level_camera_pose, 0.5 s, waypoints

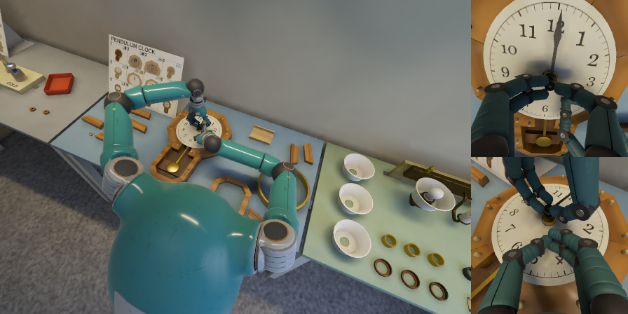R -102 845 704, -27 64 72, 93 0 36, 0, tips 0 -5 145, 12 6 146, -12 3 145. L -122 838 757, 0 100 1, 92 1 -39, 7, tips 0 15 130, 12 -9 130, -12 -8 131. Base. Camera 907, 6 82 57, 100 -7 0
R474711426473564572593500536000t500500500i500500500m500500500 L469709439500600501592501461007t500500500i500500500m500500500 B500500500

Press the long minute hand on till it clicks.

R474713426473564572593500536000t500501499i500500499m500500501 L469711439500600501593501463000t500496498i500505497m500504498
